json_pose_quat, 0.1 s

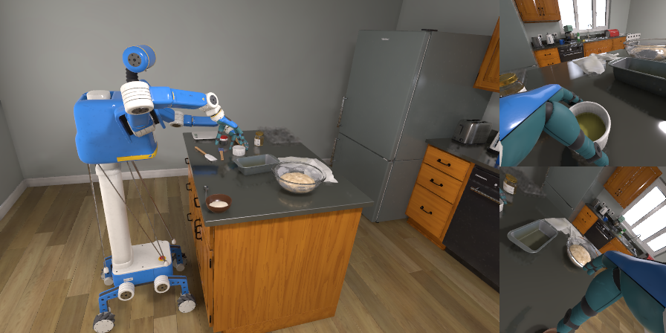R 462 -331 298, 0 0 -100, 100 0 0, 96, tips 15 -12 123, 21 106 124, 4 106 125. L 689 210 39, -12 -56 -82, -98 21 0, 96, tips 15 12 123, 21 -105 124, 4 -106 125. Base. Camera 104 -1592 780, 32 85 -42, 94 -33 6
{"right": {"position": [0.462, -0.331, 0.298], "rotation": [0.001, -0.707, -0.707, 0.000], "gripper": 0.096, "thumb": [0.015, -0.012, 0.123], "index": [0.021, 0.106, 0.124], "middle": [0.004, 0.106, 0.125]}, "left": {"position": [0.689, 0.210, 0.039], "rotation": [0.234, 0.601, -0.741, 0.190], "gripper": 0.096, "thumb": [0.015, 0.012, 0.123], "index": [0.021, -0.105, 0.124], "middle": [0.004, -0.106, 0.125]}, "base": [0.000, 0.000, 0.000]}

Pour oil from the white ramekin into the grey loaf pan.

{"left": {"gripper": 0.079, "thumb": [0.015, -0.002, 0.124], "index": [0.021, -0.093, 0.126], "middle": [0.004, -0.093, 0.125]}}
